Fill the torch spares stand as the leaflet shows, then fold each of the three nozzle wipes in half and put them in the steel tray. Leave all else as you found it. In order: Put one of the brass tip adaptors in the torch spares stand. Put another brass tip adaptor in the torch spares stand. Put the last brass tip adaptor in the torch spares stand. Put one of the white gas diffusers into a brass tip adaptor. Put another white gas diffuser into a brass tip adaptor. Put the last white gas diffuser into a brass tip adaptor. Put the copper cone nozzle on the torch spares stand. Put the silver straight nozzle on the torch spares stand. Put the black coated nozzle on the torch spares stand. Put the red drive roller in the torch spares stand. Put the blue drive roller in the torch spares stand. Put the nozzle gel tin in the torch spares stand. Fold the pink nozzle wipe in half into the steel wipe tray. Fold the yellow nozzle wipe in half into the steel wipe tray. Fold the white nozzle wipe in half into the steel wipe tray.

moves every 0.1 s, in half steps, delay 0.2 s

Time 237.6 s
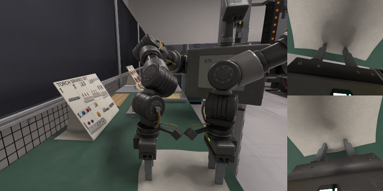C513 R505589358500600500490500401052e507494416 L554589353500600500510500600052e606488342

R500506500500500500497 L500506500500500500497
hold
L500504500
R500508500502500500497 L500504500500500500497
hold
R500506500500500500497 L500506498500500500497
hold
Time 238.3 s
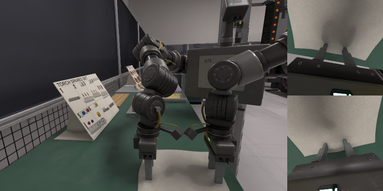C513 R505589358500600500490500401049e507494416 L554589354500600500510500599048e606489342

R500506500502500498497 L500506498500500500497
hold
R500508500500500500497 L500506498500500500497
hold
R500506502500498500497 L500506500500500500497
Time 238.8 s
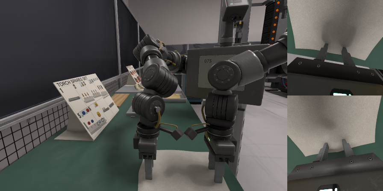C513 R505589358500600500489500401044e507494416 L554589354500600500510500599045e606489342

hold
R500506498502500500497 L500504498500500500497
L500506498
R500508500500500500497 L500506498500500500497
hold
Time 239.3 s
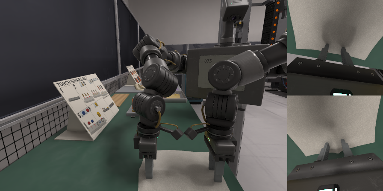C513 R505589358499600500490500401038e507494416 L554589354500600500510500599039e606489342

R500506502500500498497 L500506498500500500497
hold
R500508500502500500497 L500506498500500500497
hold
R500506498500500500497 L500504498500500500497
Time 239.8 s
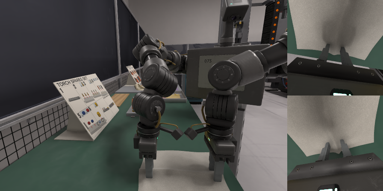C513 R505589358500600500490500401034e506494417 L554589354500600500510500599035e606489342

L500506498
R500508500500500498497 L500506498500500500497
hold
R500506500502500500497 L500506498500498500497
hold
